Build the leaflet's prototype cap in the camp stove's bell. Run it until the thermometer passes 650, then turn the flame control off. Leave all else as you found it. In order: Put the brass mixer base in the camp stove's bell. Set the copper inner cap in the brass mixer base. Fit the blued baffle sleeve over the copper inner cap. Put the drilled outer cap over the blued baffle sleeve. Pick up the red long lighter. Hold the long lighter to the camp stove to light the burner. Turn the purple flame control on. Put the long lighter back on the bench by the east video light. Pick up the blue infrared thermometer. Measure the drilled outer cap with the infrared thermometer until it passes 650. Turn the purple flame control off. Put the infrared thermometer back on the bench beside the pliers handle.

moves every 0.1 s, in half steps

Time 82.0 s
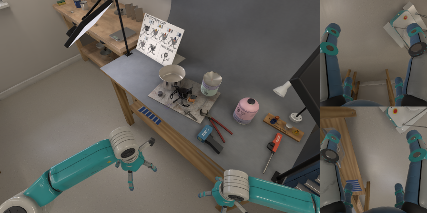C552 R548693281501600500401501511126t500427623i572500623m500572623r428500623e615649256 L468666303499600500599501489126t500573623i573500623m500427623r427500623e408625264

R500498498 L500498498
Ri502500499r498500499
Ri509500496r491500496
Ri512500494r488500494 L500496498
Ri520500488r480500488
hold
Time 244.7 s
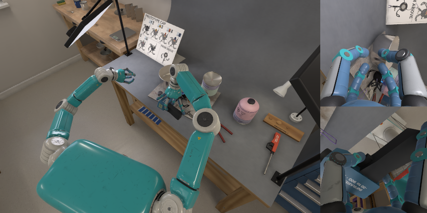C552 R503687391480595474443468424041t500473622i589500615m500527623r416500618e536641336 L443692460564555554484441579026t500519623i520500623m500480623r480500623e353692396

hold
hold
hold
hold
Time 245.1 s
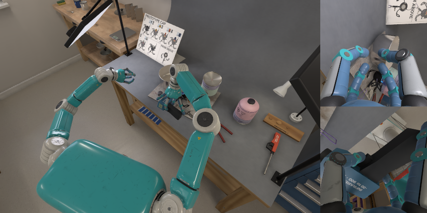C552 R503687391480595474443468424041t500473622i589500615m500527623r416500618e536641336 L443692460564555554484441579026t500519623i520500623m500480623r480500623e353692396

hold
hold
hold
hold
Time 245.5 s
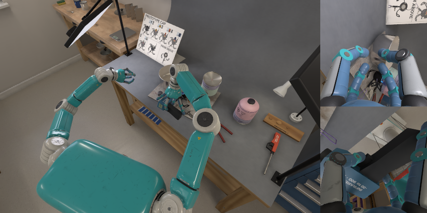C552 R503687391480595474443468424041t500473622i589500615m500527623r416500618e536641336 L443692460564555554484441579026t500519623i520500623m500480623r480500623e353692396

hold
hold
hold
hold
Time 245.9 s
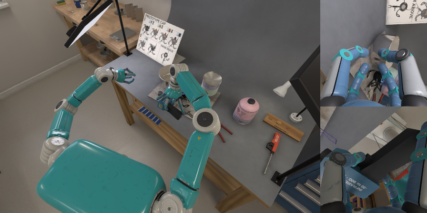C552 R503687391480595474443468424041t500473622i589500615m500527623r416500618e536641336 L443692460564555554484441579026t500519623i520500623m500480623r480500623e353692396

hold
hold
hold
hold
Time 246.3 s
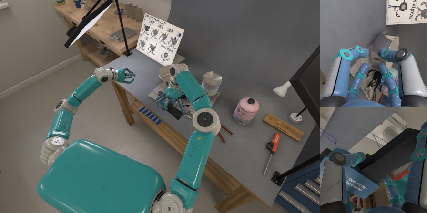C552 R503687391480595474443468424041t500473622i589500615m500527623r416500618e536641336 L443692460564555554484441579026t500519623i520500623m500480623r480500623e353692396

hold
hold
hold
hold
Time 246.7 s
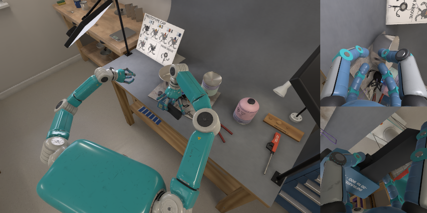C552 R503687391480595474443468424041t500473622i589500615m500527623r416500618e536641336 L443692460564555554484441579026t500519623i520500623m500480623r480500623e353692396

hold
hold
hold
hold
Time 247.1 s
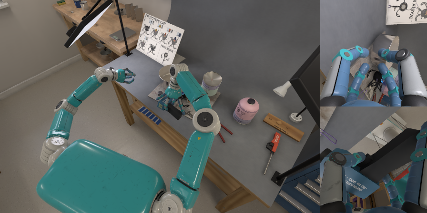C552 R503687391480595474443468424041t500473622i589500615m500527623r416500618e536641336 L443692460564554554484441579026t500519623i520500623m500480623r480500623e353692396

hold
hold
hold
hold
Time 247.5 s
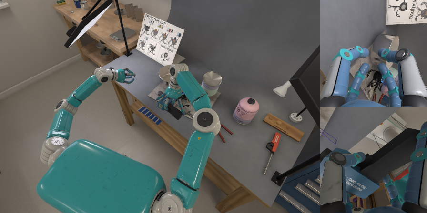C552 R503687391480595474443468424041t500473622i589500615m500527623r416500618e536641336 L443692460564555554484441579026t500519623i520500623m500480623r480500623e353692396

hold
hold
hold
hold
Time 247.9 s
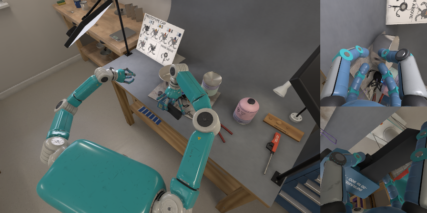C552 R503687391480595474443468424041t500473622i589500615m500527623r416500618e536641336 L443692460564555554484441579026t500519623i520500623m500480623r480500623e353692396

hold
hold
hold
hold
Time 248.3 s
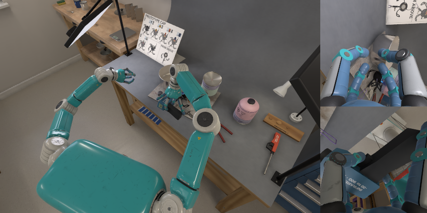C552 R503687391480595474443468424041t500473622i589500615m500527623r416500618e536641336 L443692460564555554484441579026t500519623i520500623m500480623r480500623e353692396

hold
hold
hold
hold
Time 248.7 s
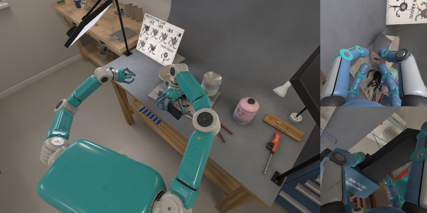C552 R503687391480595474443468424041t500473622i589500615m500527623r416500618e536641336 L443692460564555554484441579026t500519623i520500623m500480623r480500623e353692396

hold
hold
hold
hold
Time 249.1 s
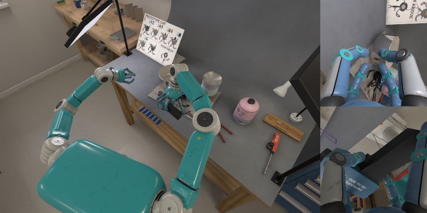C552 R503687391480595474443468424041t500473622i589500615m500527623r416500618e536641336 L443692460564555554484441579026t500519623i520500623m500480623r480500623e353692396

hold
hold
hold
hold
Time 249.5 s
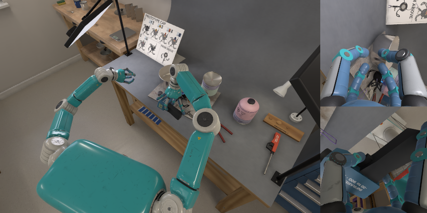C552 R503687391480595474443468424041t500473622i589500615m500527623r416500618e536641336 L443692460564555554484441579026t500519623i520500623m500480623r480500623e353692396

hold
hold
hold
hold
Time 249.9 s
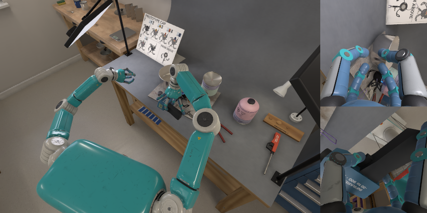C552 R503687391480595474443468424041t500473622i589500615m500527623r416500618e536641336 L443692460564555554484441579026t500519623i520500623m500480623r480500623e353692396

hold
hold
hold
hold
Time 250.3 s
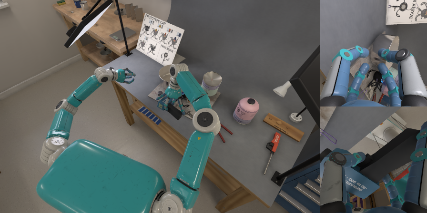C552 R503687391480595474443468424041t500473622i589500615m500527623r416500618e536641336 L443692460564555554484441579026t500519623i520500623m500480623r480500623e353692396

hold
hold
hold
hold
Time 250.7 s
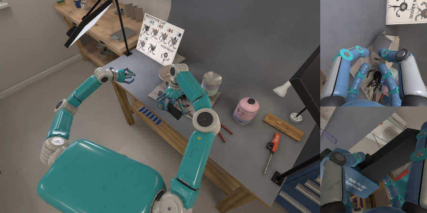C552 R503687391480595474443468424041t500473622i589500615m500527623r416500618e536641336 L443692460564555554484441579026t500519623i520500623m500480623r480500623e353692396

hold
hold
hold
hold
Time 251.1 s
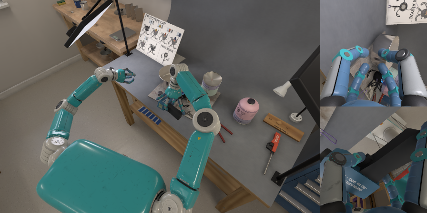C552 R503687391480595474443468424041t500473622i589500615m500527623r416500618e536641336 L443692460564555554484441579026t500519623i520500623m500480623r480500623e353692396

hold
hold
hold
hold
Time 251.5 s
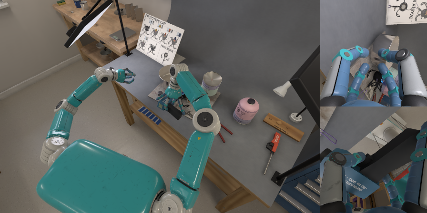C552 R503687391480595474443468424041t500473622i589500615m500527623r416500618e536641336 L443692460564555554484441579026t500519623i520500623m500480623r480500623e353692396

hold
hold
hold
hold
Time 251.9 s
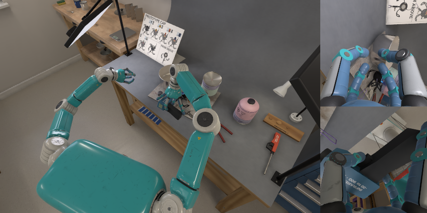C552 R503687391480595474443468424041t500473622i589500615m500527623r416500618e536641336 L443692460564555554484441579026t500519623i520500623m500480623r480500623e353692396

hold
hold
hold
hold
